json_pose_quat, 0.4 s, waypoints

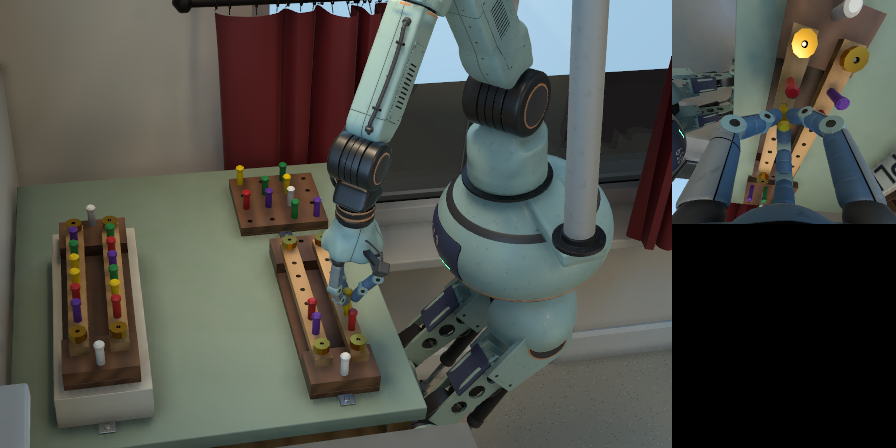R 300 252 94, 1 0 -100, 96 -27 1, 7, tips 0 -11 146, 10 6 146, -10 6 146. Base. Camera 659 1476 1155, -21 -78 -59, -97 22 5
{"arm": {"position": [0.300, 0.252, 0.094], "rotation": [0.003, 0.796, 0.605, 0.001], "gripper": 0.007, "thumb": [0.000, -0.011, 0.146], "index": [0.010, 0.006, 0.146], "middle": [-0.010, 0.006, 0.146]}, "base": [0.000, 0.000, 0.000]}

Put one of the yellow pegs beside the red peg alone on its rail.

{"arm": {"position": [0.300, 0.252, 0.087], "gripper": 0.000, "thumb": [0.000, 0.000, 0.140], "index": [-0.005, -0.003, 0.137], "middle": [0.005, -0.002, 0.137]}}
